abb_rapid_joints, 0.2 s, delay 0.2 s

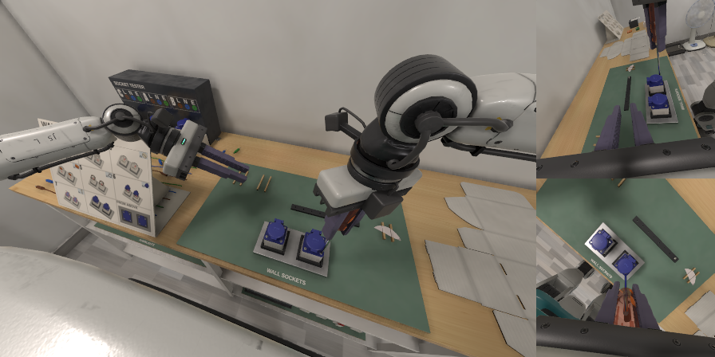R joints 102 25 -88 117 -78 91 57, 344 -53 215, 1 0 -100, 57 -82 0, 25. L joints 47 81 -53 117 -54 48 -69, 430 188 216, 26 -79 -55, -96 -19 -19, 20. Torso joints 377. Base. Camera 144 25 546, 64 21 -74, 31 -95 0
T_ROB_R: MoveAbsJ [101.7,25.0,-87.9,116.6,-77.8,91.2,57.0], vmax, fine, tool0;
T_ROB_R: g_MoveTo 24.8;
T_ROB_L: MoveAbsJ [47.5,81.1,-52.5,117.4,-53.9,47.6,-68.7], vmax, fine, tool0;
T_ROB_L: g_MoveTo 19.9;
Set_torso [377.4];
Set_base [0.0,0.0,0.0];

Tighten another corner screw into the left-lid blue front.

T_ROB_R: MoveAbsJ [105.0,25.2,-92.5,117.1,-76.7,86.9,112.9], vmax, fine, tool0;
T_ROB_R: g_MoveTo 0.0;
T_ROB_L: MoveAbsJ [47.5,80.9,-52.5,117.3,-54.0,47.7,-68.5], vmax, fine, tool0;
